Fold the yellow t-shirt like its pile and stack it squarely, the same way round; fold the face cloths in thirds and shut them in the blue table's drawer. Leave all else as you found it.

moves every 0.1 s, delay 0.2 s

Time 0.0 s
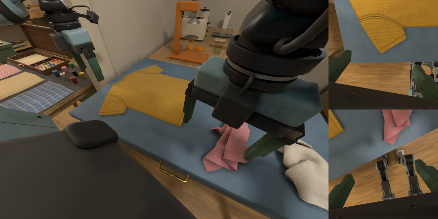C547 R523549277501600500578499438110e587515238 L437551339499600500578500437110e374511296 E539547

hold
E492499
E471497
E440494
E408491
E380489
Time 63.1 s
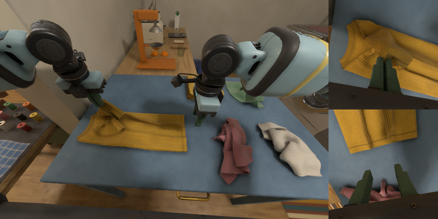C548 R528580309500600500506500600040e601530284 L440576325501599513600499503002e375530273 E503548

L500487520507500499500
L500488519507500499500
L500492511
hold
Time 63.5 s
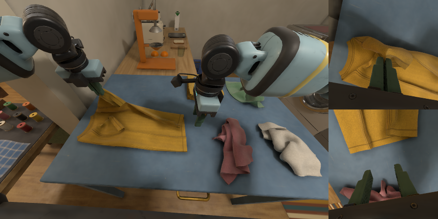C548 R528580309500600500506500600040e601530284 L440570334501597523600498503002e377528275 E503548

hold
L500500500
hold
hold
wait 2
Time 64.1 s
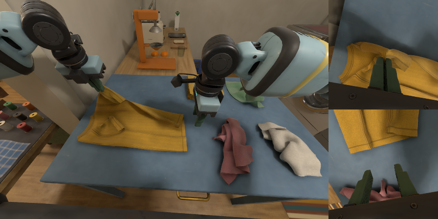C548 R528580309500600500506500600040e601530284 L440569335502597526600498503002e378528275 E503548

hold
L498503490501499500500
L497505480502497500500e490499489
L497508474502497500500
L498511473501497501500
L498515474500496501500
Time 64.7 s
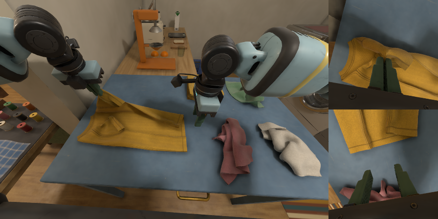C548 R528581309500600500506500600040e601531284 L439571330501596528600498505002e375528273 E503548

L498517475501496500500
L498519477501497500500
L499521479501497501500
L499522481501496501500
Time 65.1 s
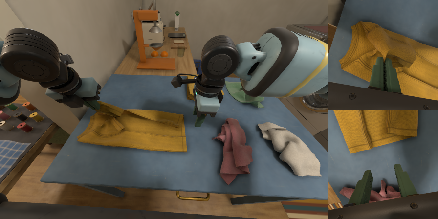C548 R528581309500600500506500600040e601531284 L438577318499595530599498510002e370531268 E503548

L499524483501496501500
L499525486502497501500e496507496
L499526488502497500500e498507497
L500527491501496500500
